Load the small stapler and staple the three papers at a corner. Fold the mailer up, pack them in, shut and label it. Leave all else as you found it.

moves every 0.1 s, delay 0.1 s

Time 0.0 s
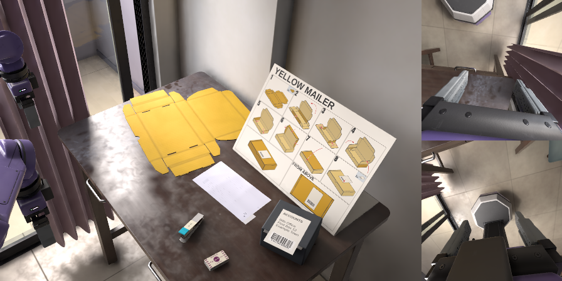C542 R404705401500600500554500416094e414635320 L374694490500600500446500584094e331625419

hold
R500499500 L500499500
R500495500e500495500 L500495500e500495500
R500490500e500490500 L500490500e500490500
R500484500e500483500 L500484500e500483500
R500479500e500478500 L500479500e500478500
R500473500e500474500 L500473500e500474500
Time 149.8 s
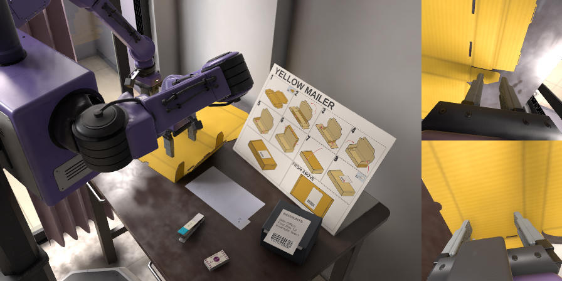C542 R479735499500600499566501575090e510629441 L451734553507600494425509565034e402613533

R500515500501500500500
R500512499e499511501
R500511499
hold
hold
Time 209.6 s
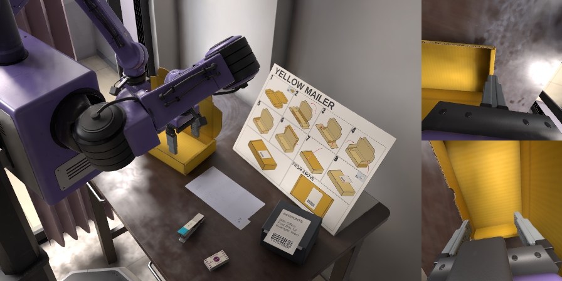C542 R481721492500600501566500575090e513614433 L443719525500600500439500579000e395595530

R530475444499503500495e523476443 L484467501500546500512e458490514
R547492443499504500500e525489435 L485470510500547500500e455495516
R554499444499504501497e523497431 L486472516500548501508e454500516
R556501444499505500500e519502429 L488472519500548501500e456504515
R554503445499504500500e514507430 L490472520500548501507e460507513
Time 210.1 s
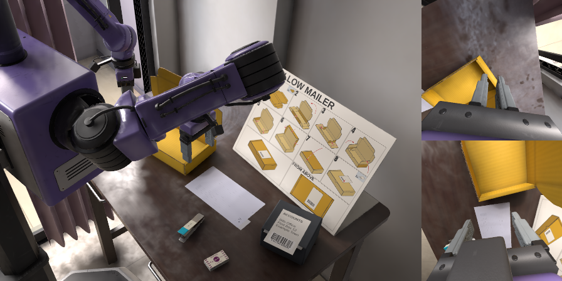C542 R495715471500600501570500572081e520607413 L437707528500600500495500600020e380593535

R547517452499503500500e509515447 L496473522500547500500
R537532462499502500500e507520465 L504475524500546500503
R524531476e505519483 L518476527500539500500
R512519488e502510495 L531478529500530500500
Re501504498 L546483529500518500500
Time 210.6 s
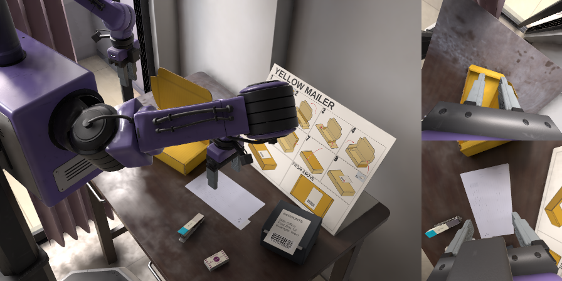C542 R512723454499600500572500569081e525614391 L440695539500600500559500581030e368597540

L553490526
L542495517500503500500
L524499509
hold
hold
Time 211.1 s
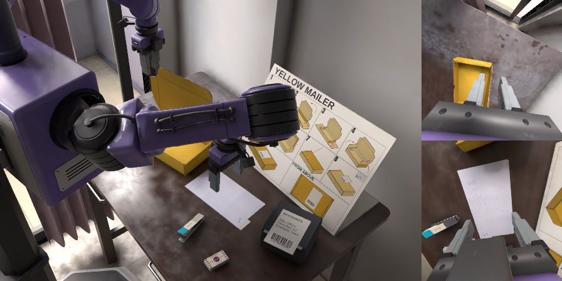C542 R512724454500600500572500569081e525614391 L455693546499600499565501576030e379601539

hold
hold
L501500500
hold
R500500499 L501499500
